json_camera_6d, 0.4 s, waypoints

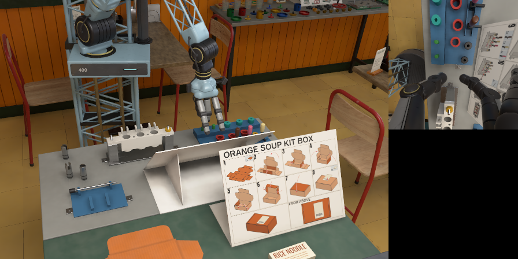R 33 -57 1613, 0 81 58, 35 55 -76, 28, tips 0 -27 176, 30 125 157, 0 25 178, -30 125 157. Base. Camera 1786, 3 -83 -55
{"arm": {"position": [0.033, -0.057, 1.613], "rotation": [0.937, -0.201, 0.285, 0.348, 0.548, -0.760], "gripper": 0.028, "thumb": [0.000, -0.027, 0.176], "index": [0.030, 0.125, 0.157], "middle": [0.000, 0.025, 0.178], "ring": [-0.030, 0.125, 0.157]}, "base": [0.000, 0.000, 0.000]}

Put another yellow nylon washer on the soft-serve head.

{"arm": {"position": [0.090, -0.062, 1.633], "rotation": [0.699, -0.412, 0.584, 0.715, 0.405, -0.569], "gripper": 0.028, "thumb": [0.000, -0.027, 0.175], "index": [0.030, 0.125, 0.157], "middle": [0.000, 0.025, 0.178], "ring": [-0.030, 0.125, 0.157]}, "base": [0.000, 0.000, 0.000]}
